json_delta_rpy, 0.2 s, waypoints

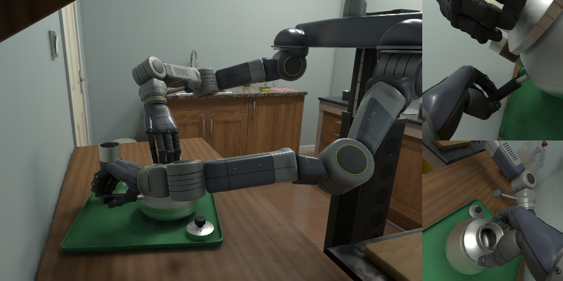R 577 -31 149, 0 0 -100, 2 100 0, 79, tips 15 0 125, 21 93 126, 4 94 126, -13 94 122, -27 91 108. L 728 15 93, 53 -40 -75, -15 82 -55, 16, tips 14 -31 124, 20 -61 125, 5 -63 125, -12 -56 122, -28 -59 110. Base. Camera 792 684 422, -41 -87 -29, -91 42 2

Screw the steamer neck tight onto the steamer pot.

{"right": {"position": {"x": 1.3, "y": 1.1, "z": 0.2}, "rotation": {"roll": 0.0, "pitch": 0.1, "yaw": 19.0}, "grip": 0.74, "thumb": {"thumb_x": -0.1, "thumb_y": 3.5, "thumb_z": 0.0}, "index": {"index_x": 0.0, "index_y": -5.0, "index_z": 0.0}, "middle": {"middle_x": 0.0, "middle_y": -5.0, "middle_z": 0.0}, "ring": {"ring_x": 0.0, "ring_y": -4.4, "ring_z": 0.0}, "little": {"little_x": -0.2, "little_y": -4.2, "little_z": 0.3}}, "left": {"position": {"x": -0.6, "y": -0.1, "z": 0.1}, "rotation": {"roll": 0.0, "pitch": -0.1, "yaw": 0.2}, "grip": 0.01, "thumb": {"thumb_x": 4.8, "thumb_y": -31.2, "thumb_z": -13.6}, "index": {"index_x": 0.0, "index_y": 21.1, "index_z": -8.8}, "middle": {"middle_x": 0.3, "middle_y": 10.9, "middle_z": -4.3}, "ring": {"ring_x": 0.0, "ring_y": -0.4, "ring_z": 0.0}, "little": {"little_x": 0.1, "little_y": 0.0, "little_z": 0.0}}, "base": {"forward": -0.2, "left": -0.1, "turn_left": 0.0}}
